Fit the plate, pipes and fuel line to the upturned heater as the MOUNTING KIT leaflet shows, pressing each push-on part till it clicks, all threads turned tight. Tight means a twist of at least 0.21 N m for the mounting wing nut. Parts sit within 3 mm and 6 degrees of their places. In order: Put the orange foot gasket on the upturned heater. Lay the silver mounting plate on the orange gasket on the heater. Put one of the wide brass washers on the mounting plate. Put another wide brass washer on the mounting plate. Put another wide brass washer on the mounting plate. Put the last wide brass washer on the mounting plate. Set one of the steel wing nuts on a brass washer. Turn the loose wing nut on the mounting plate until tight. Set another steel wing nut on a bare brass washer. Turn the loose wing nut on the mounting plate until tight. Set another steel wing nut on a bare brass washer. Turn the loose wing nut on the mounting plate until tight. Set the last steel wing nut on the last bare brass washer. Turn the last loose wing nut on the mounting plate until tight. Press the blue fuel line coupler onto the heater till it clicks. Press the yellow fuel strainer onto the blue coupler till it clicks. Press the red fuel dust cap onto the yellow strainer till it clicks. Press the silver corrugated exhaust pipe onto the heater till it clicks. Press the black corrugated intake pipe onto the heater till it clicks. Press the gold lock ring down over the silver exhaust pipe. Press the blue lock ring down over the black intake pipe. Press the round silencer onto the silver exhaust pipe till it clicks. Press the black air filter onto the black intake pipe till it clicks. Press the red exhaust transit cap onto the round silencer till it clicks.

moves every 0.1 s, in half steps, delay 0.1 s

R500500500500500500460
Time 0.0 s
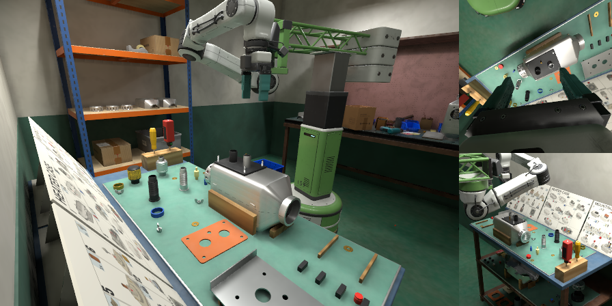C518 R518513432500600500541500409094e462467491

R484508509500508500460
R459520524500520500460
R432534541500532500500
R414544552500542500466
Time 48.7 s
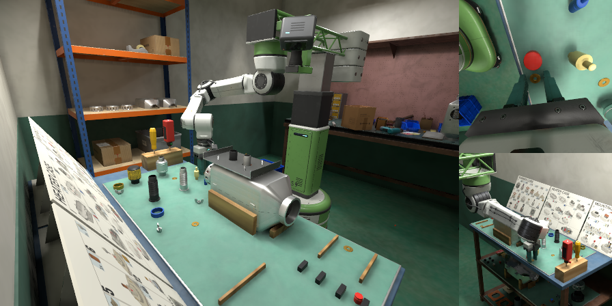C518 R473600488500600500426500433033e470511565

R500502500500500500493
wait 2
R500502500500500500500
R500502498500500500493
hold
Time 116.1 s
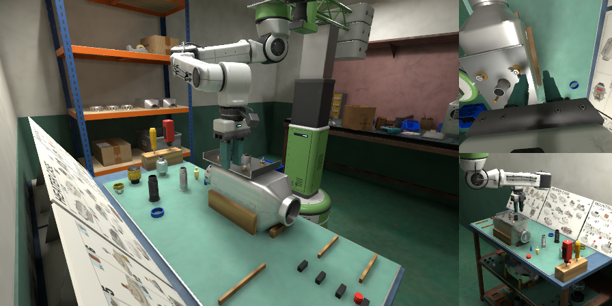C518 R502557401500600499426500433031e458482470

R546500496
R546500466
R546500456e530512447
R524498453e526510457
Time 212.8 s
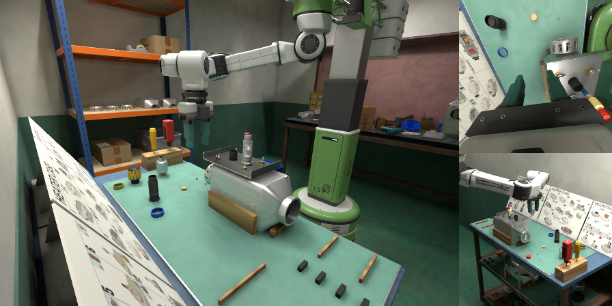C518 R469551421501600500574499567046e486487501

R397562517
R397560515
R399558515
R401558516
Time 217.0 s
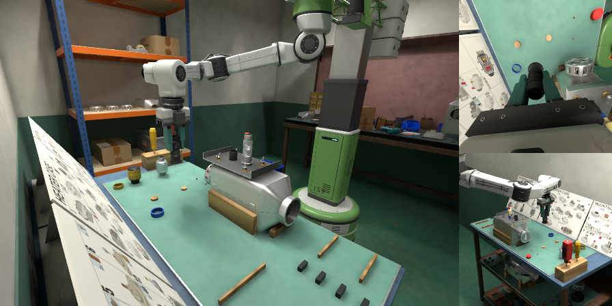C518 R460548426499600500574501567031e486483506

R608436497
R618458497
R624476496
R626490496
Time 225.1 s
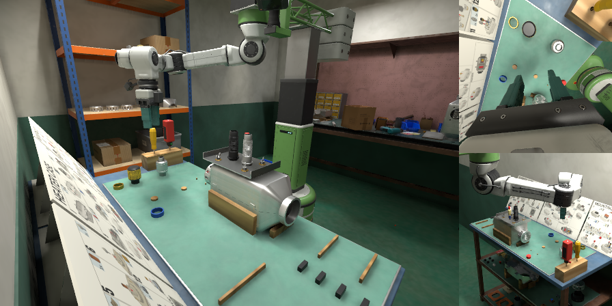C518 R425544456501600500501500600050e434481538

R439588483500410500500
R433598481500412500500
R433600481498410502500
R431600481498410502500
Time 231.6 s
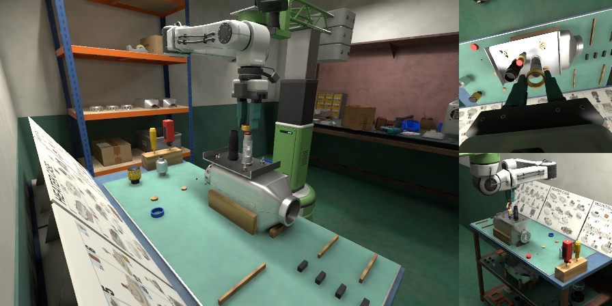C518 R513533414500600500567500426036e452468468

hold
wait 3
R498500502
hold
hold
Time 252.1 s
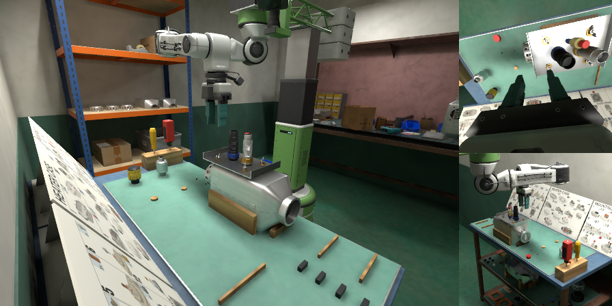C518 R484538439500600500567500426046e434467507

R409556566
R409554564
R409554564
R411554564
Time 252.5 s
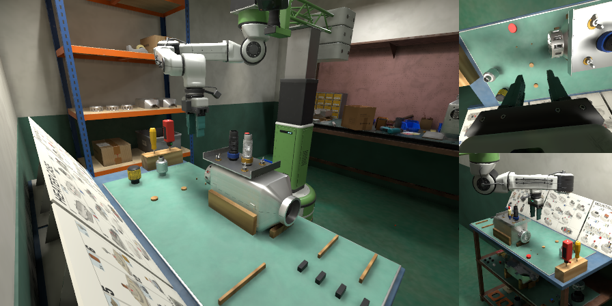C518 R464550453500600500567500426046e432471528

R411554566e510526587
R411554566
R411556566
R411554562
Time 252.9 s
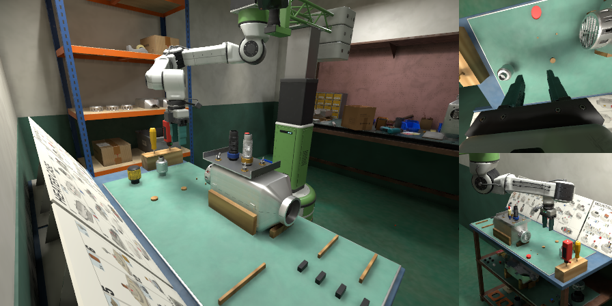C518 R445561467501600500567500426046e435476545

R411552562
R425550555
R450548538
R473536519
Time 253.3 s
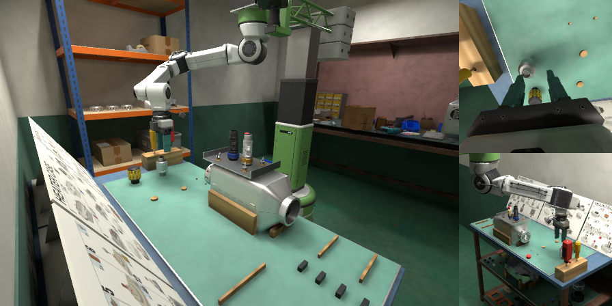C518 R428573479501600500567500426046e437480554

R490516508
hold
hold
hold
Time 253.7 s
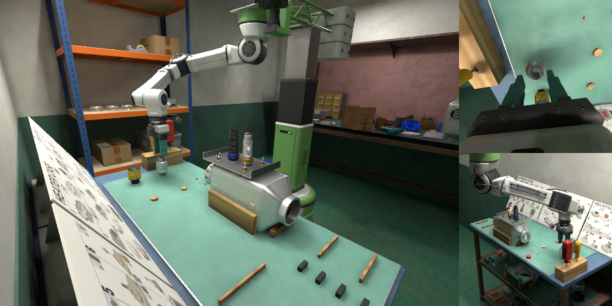C518 R426576480500600500567500426046e438481554

hold
hold
R500498498
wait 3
R502500500500500500516
hold
R500500500
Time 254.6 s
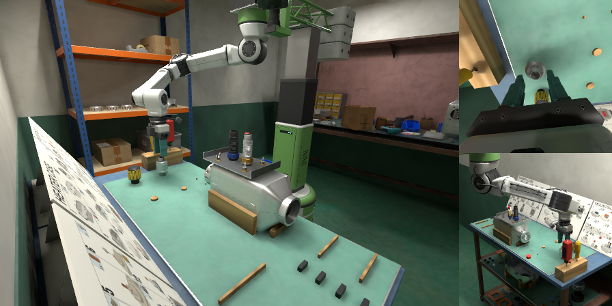C518 R426576480500600500567500426046e438481554

hold
hold
hold
R502512500
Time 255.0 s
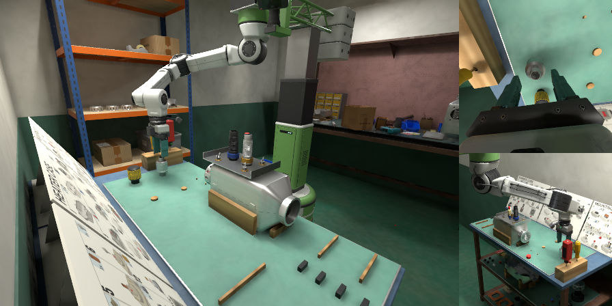C518 R426576480500600500567500426062e438481554

R502534500e504528498
R502554500
R500562500
R500556502
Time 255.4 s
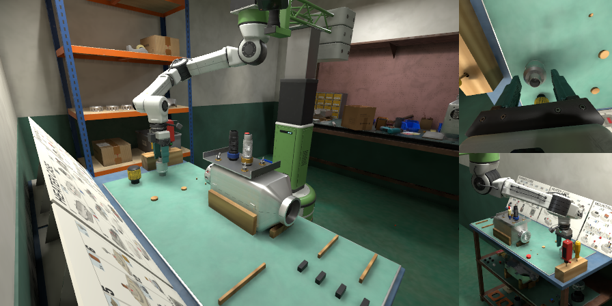C518 R426586480500600500567500426062e438488552

R500546502
R500530500
hold
R500502500
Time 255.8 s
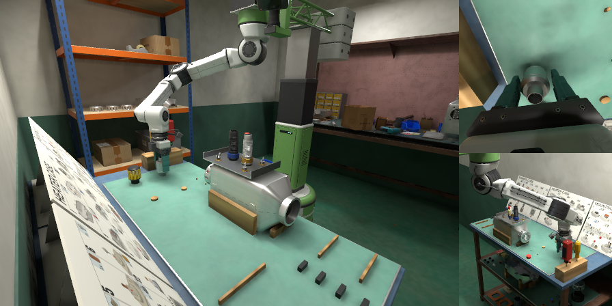C518 R426593480500600500567500426062e439493550

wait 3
R500498500500500500460
R500498500500500500460
R500500500500500500460
hold
R502500500500500500460
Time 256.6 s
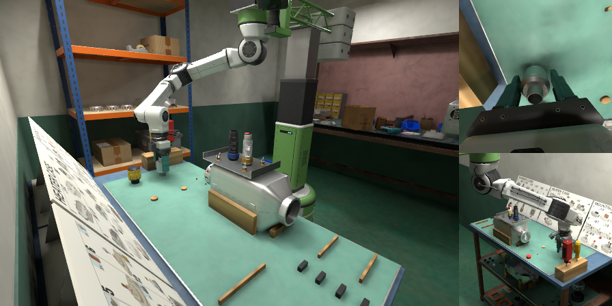C518 R426593480500600500567500426050e439492550

R502498500500500500460
R500498500500500500490
R500498500500500500490
R500496500500500500490
R500486500
R502472500
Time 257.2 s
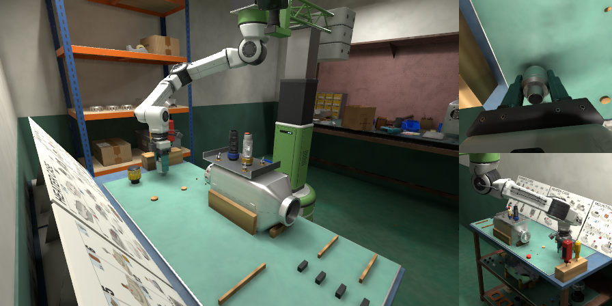C518 R427593480500600500567500426047e439492550

R510452492
R523434483
R546424464e488464489
R566422449
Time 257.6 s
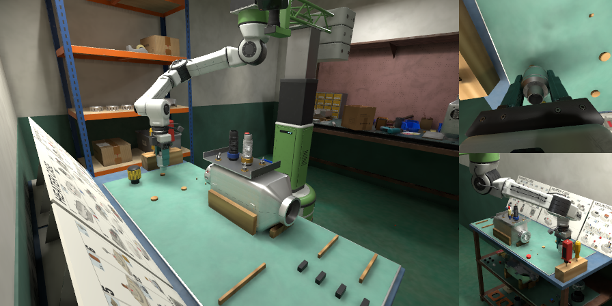C518 R430582478500600500567500426047e437485550

R577420439
R579420439
R581420440
R579420441
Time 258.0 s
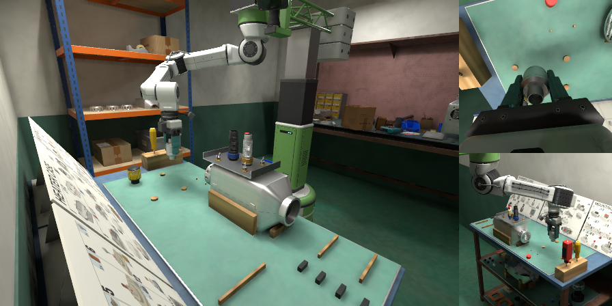C518 R446565465500600500567500426047e434476540

R579420441e489468435
R581420440e493470424
R581420438500500500500e496468420
R579420439
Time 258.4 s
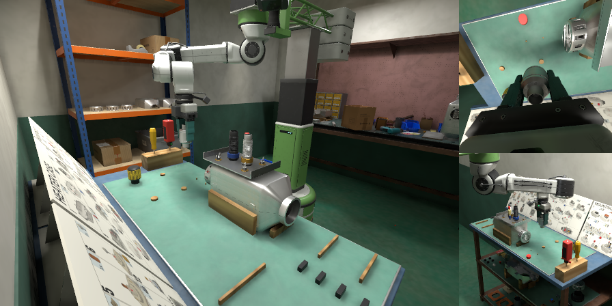C518 R463548452500600500567500426047e432469524

R579420439
R581422440
R585430436
R589440432
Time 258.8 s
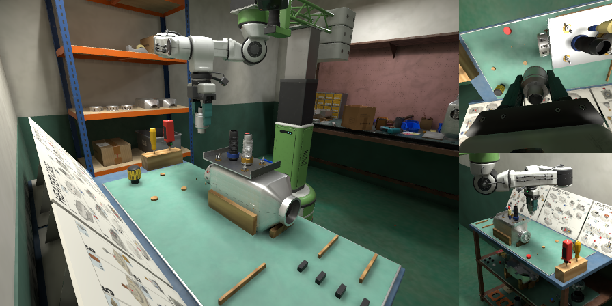C518 R480531439500600500567500426047e435461504

R593456428
R597474426
R599488424
R595498428
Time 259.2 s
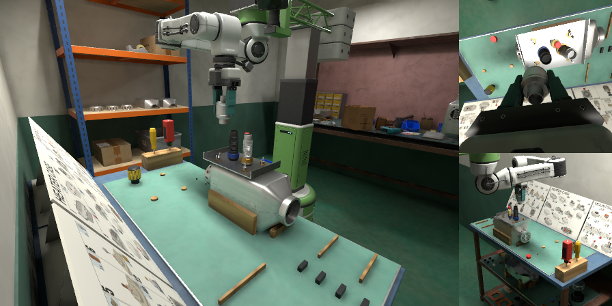C518 R500524424500600500567501426047e445458479

R570512447
R543524468
R519520485
hold
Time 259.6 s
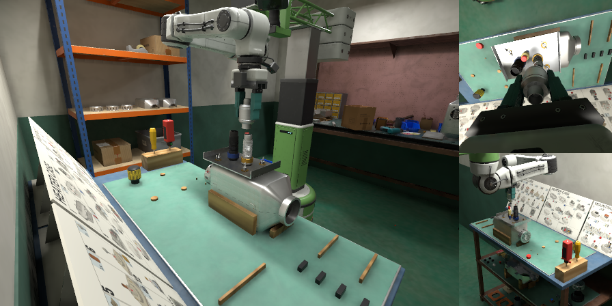C518 R513527414500600500567500426047e452460468

hold
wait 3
R498498502
hold
hold
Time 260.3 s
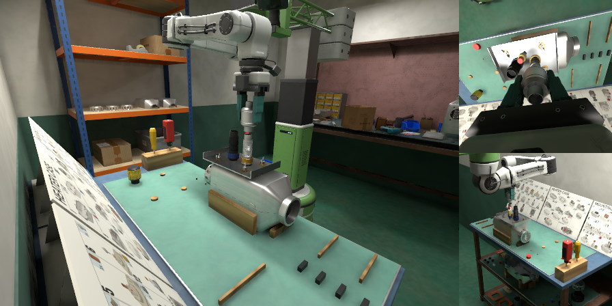C518 R513527414500600500567500426047e452460468

hold
R500504500
R500508500
R502510500
R502510500
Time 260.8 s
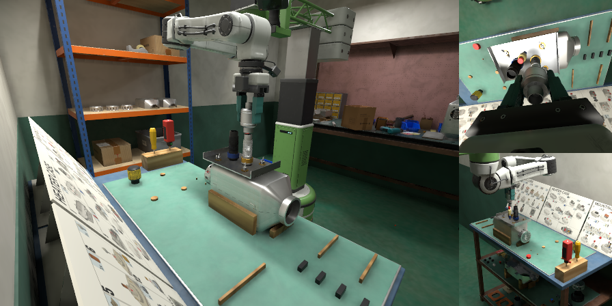C518 R513528414500600500567500426047e452461468

R500510502
R500510502
hold
hold
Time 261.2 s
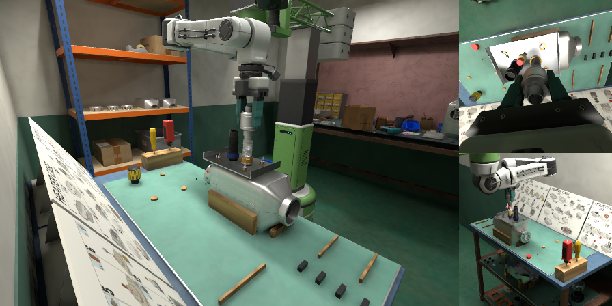C518 R513531414500600500567500426047e452462468

R500498500
hold
R500500500
R500510500
R500518500
R500520500
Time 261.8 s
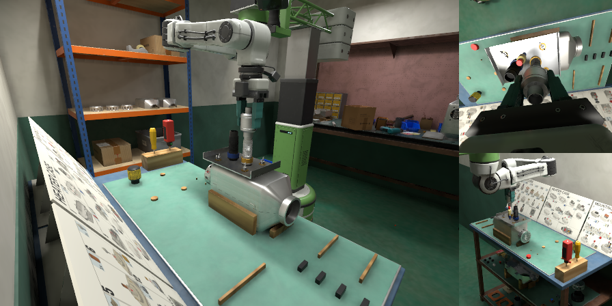C518 R513533414500600500567500426047e452464468

R500518502
R500522502
R500528502
hold
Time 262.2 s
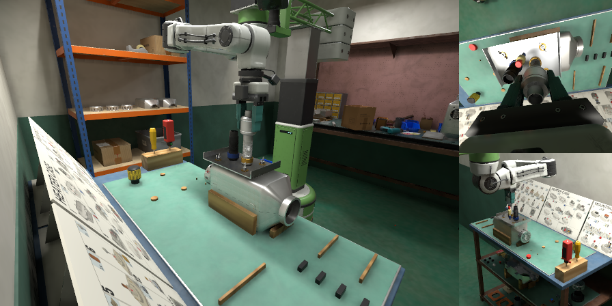C518 R513534414500600500567500426047e452464468

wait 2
R500514502
R500506502
R500504502
hold
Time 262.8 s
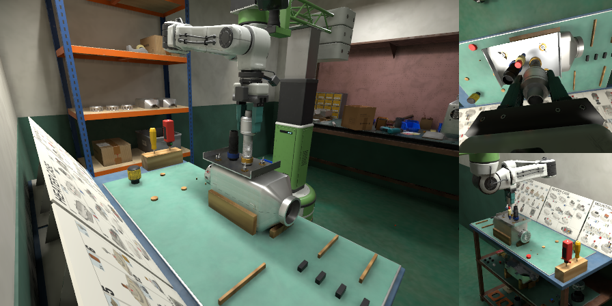C518 R513534414500600500567500426047e452464468

hold
R500506500500500500515
hold
hold
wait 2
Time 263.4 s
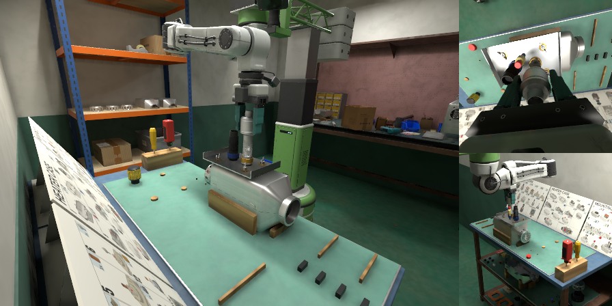C518 R513535414500600500567500426062e452465468

hold
R500480502
R500448502
R500414500
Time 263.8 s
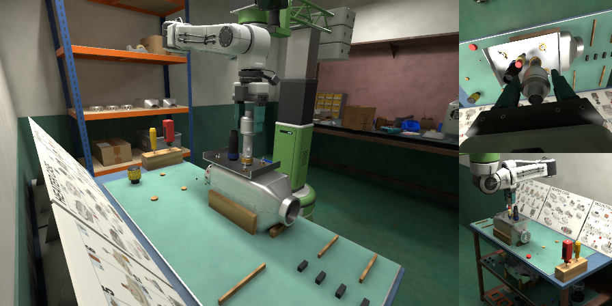C518 R513530414500600500567500426062e452462468

R500388500500504500500e502442506
R480396509500506500500e491450522
R447428524502508500500
R416480534502508500500
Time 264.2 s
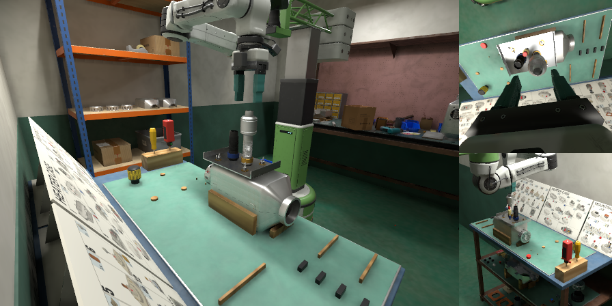C518 R508510416500600500564500424062e449452474

R404530540500508500500
R400560544500508500500
R400568544500506500500
R400570544500506500500
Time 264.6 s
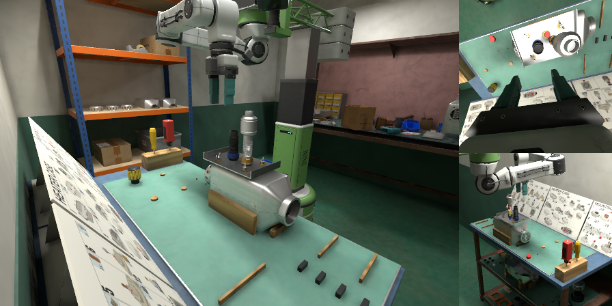C518 R488520425500600500560500420062e439457491

R400568544500506500500
R398568543500506500500
R398568543500506500500
R400568544500506502500
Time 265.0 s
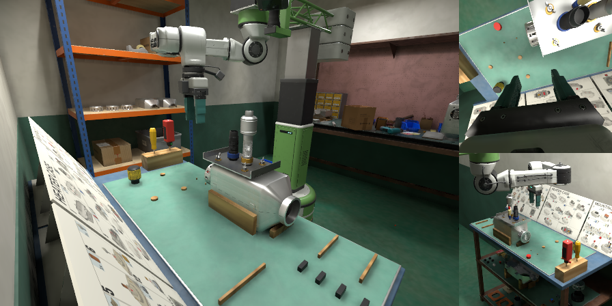C518 R466535434501600500557499418062e433466509

R400568544500506502500
R400568544500506500500
R398568543500506500500
R400568544500506500500
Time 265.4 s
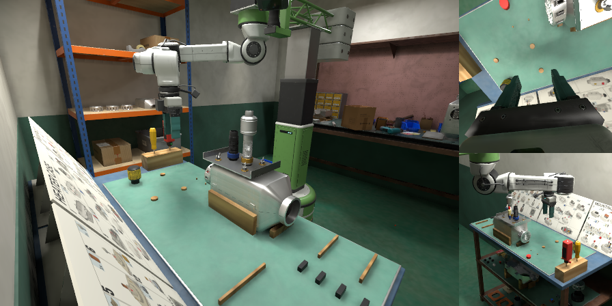C518 R444550443501600500553500415062e432473523

R400568542500506502500
R400568544500506502500
R400566544500506502500
R400566544500506500500e509544520
